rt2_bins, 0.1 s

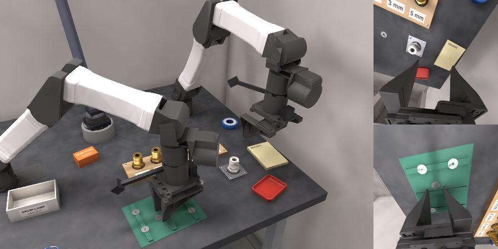R 411 -29 18, 1 1 -100, -99 11 -1, 34. L 397 294 113, -5 0 -100, 1 100 0, 75. Camera 860 -291 607, -67 50 -55, 61 80 -1

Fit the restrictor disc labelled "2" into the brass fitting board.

0 128 127 127 129 128 127 139 128 128 128 128 128 128 0
